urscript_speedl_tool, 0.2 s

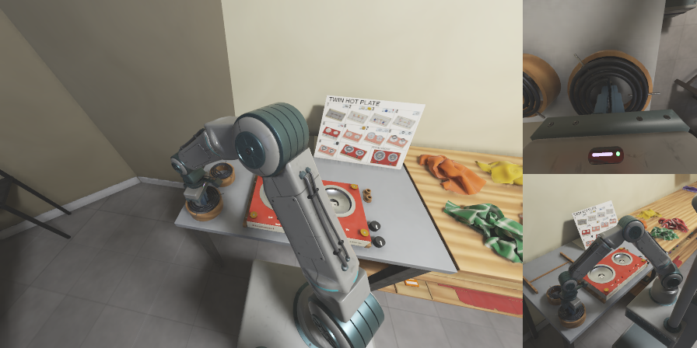R -228 594 384, 0 100 0, -17 0 -99, 5. Base. Camera 634, 0 75 66, 100 0 0

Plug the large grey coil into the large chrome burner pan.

speedl(in_tool([0.019, -0.004, -0.100, 0.00, 0.00, 0.00]), a=5)
rq_move(255)
set_base([0.000, 0.000, 0.00])
